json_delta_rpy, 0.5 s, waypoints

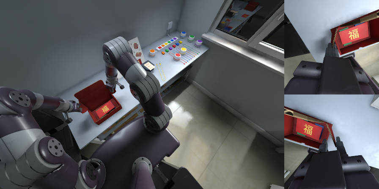R 496 -137 195, 20 12 -97, 52 -85 0, 30. L 490 148 194, 19 -12 -97, -51 -86 0, 2. Base. Camera -4 -42 876, 39 -32 -86, -63 -78 0

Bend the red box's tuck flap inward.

{"right": {"position": {"x": -0.9, "y": 9.0, "z": 83.0}, "rotation": {"roll": 2.9, "pitch": -2.2, "yaw": 10.1}}, "left": {"position": {"x": 0.1, "y": -0.2, "z": 0.6}, "rotation": {"roll": -0.1, "pitch": -0.1, "yaw": 0.0}, "grip": 0.01}, "base": {"forward": 0.0, "left": -0.2, "turn_left": 0.0}}
